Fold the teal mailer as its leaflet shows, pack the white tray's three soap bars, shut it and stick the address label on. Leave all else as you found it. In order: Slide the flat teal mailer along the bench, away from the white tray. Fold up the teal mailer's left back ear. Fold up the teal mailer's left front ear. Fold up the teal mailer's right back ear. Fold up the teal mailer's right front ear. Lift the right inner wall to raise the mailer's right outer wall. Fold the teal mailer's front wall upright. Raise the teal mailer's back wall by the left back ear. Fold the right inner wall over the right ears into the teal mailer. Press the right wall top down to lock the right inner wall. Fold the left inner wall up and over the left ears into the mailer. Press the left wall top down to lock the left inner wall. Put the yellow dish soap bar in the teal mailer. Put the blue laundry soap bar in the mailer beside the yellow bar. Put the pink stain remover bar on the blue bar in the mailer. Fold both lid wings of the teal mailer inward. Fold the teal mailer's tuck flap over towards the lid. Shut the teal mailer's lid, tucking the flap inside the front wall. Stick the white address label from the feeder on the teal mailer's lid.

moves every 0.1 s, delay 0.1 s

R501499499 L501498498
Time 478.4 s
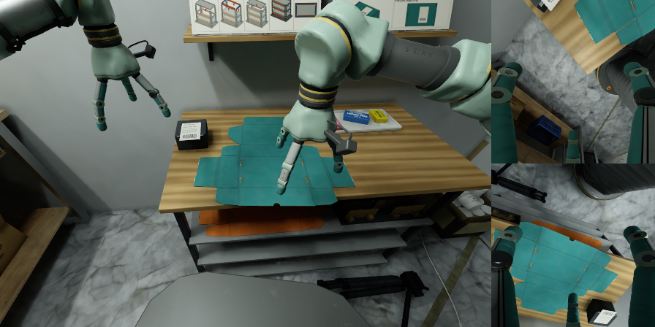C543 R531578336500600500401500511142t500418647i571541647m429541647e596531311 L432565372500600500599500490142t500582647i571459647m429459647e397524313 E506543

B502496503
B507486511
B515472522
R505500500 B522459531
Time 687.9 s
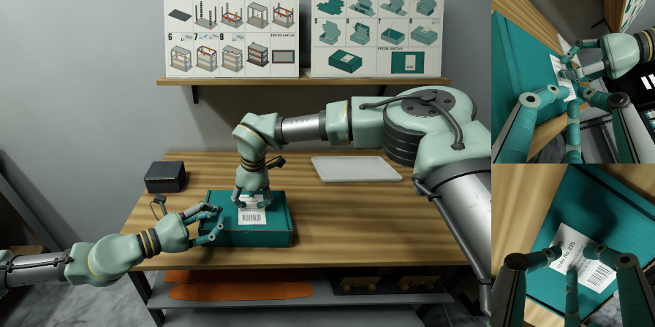C533 R506605367500598518499518402035t500474647i522512646m478512646e565528322 L482599349581510558508401506014t500515647i513493646m487493646e374576287 E500533

R502504472 L470494503500505500500
R502505472m496507502 L470495503500504500500
R501503474i504506502 L471495503500503501500
R501492480 L479496502500502500500
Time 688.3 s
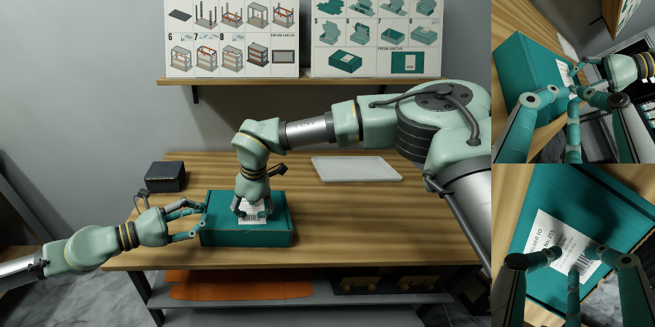C533 R506606359500598518499518402036t500474647i523514646m478514646e568526321 L471598350584511553509401506014t500515647i513493646m487493646e369580275 E500533

R502482486
R502480493m497504502
Ri498496500m501496500
Ri497495499m503494499
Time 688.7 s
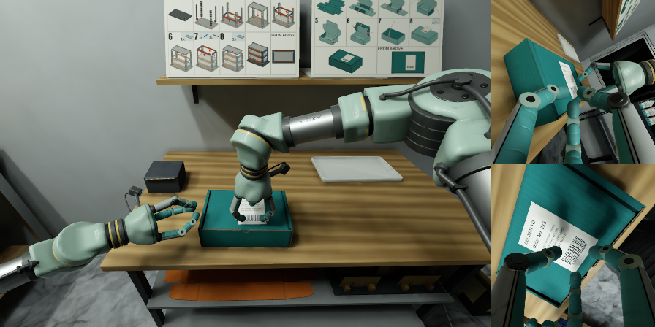C533 R506601354500598517499517402044t500474647i526519648m474519648e569522320 L467597351585511552509401506014t500515647i513493646m487493646e368585270 E500533

Ri497495499m503495498
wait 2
Rm500499500
L502498498
hold
L502498499
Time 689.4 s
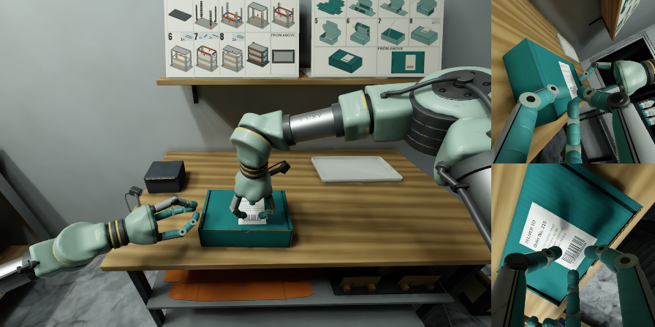C533 R506601354500599517499517401037t500474647i523513647m478513647e569522319 L467597350585510552509401506014t500515647i513493646m487493646e368585270 E500533

L502498499
hold
hold
hold
R518487494t500492500i507504500m493504500 L494495494t500509500i507495500m493495500
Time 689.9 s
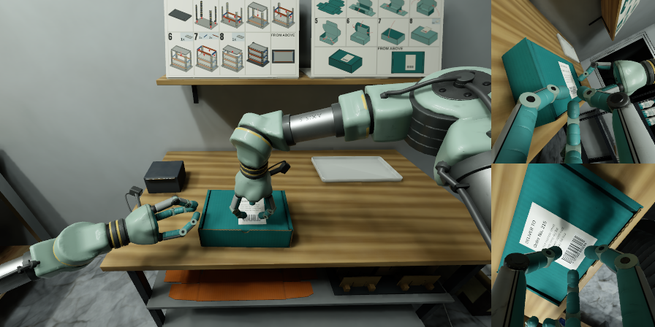C533 R506601354500599517499517401036t500474647i523513647m478513647e569522319 L468597350585511552509401506014t500515647i513493646m487493646e368585270 E500533

R537476489t500484500i514508500m486508500 L487491489t500517500i515491500m486491500
R558470483t500485500m487508500 L480488485t500523500i521488500m480488500
R567474479m491505500 L480486484t500520500i518490500m482490500
R571479478 L479487484i512493500
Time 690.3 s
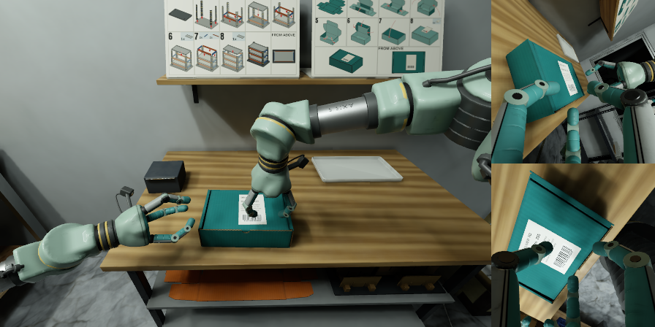C533 R519594351500598518499518402065t500459647i535520647m465520647e579517315 L463595347585511552509401506052t500535647i529483646m472483647e366584266 E500533

R571482479 L480487485
R570482480 L479488485
R567483480e555495459 L480488486
R548487485 L486491489
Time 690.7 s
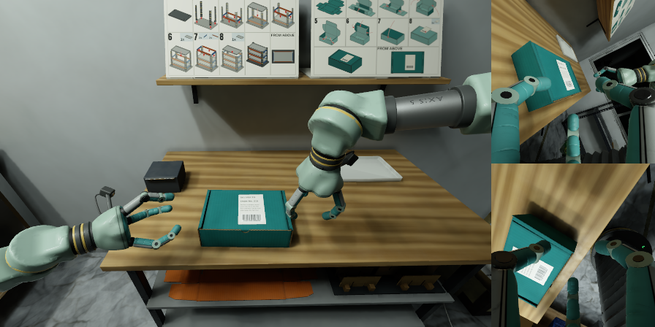C533 R542588344500598518499518402069t500457647i537521647m463521647e601514304 L455591342585511552509401506070t500543647i537479646m463479646e362581257 E500533

hold
hold
hold
hold
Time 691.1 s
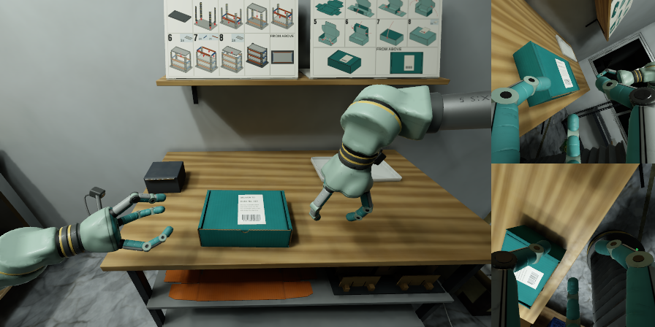C533 R551586342500598517499517402070t500457647i537521647m463521647e611514296 L452590341585511552509401506070t500543647i537478646m463479646e361579254 E500533

R501499499
hold
L500499498
R502499498
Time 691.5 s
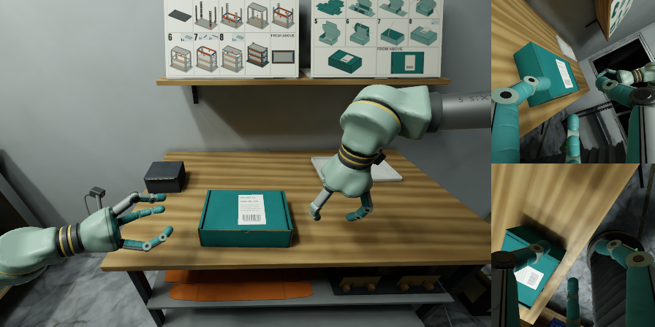C533 R551586342500599517499517402070t500457647i537521647m463521647e610514296 L453590341585510552509401505070t500543647i537478646m463479646e361579253 E500533

hold
hold
hold
hold
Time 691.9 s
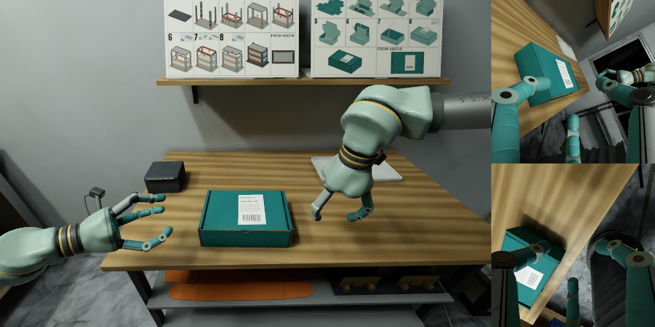C533 R552586341500599517499517401070t500457647i537521647m463521647e611514296 L452590341585511552509401506070t500543647i537478646m463479646e361579253 E500533

hold
hold
hold
hold
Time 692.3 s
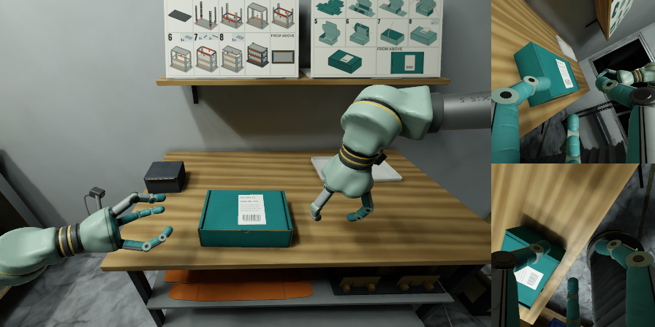C533 R552586341500599517499517402070t500457647i537521647m463521647e611514296 L452590341585511552509401506070t500543647i537478646m463479646e361579253 E500533

done
